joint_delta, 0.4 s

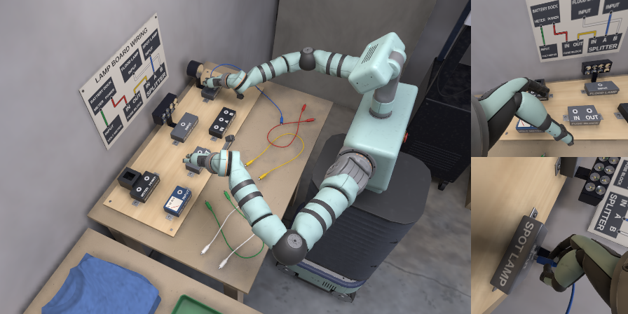R joints 82 29 -73 62 31 -66 31, 746 -127 953, 58 -66 -48, 75 66 -1, 0, tips 14 30 90, 15 48 92, 5 38 52. L joints 35 95 -15 116 94 -61 94, 518 332 1080, 23 -52 -82, -91 -41 0, 81, tips 13 10 103, 18 -89 104, 3 -89 105. Torso joints 231. Base. Camera 90 931 2120, 26 -51 -82, -89 -45 0

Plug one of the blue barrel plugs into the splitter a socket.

R495493497488493511500499t506527478i508471471m500500500 L507494495497499494501500 B500500500
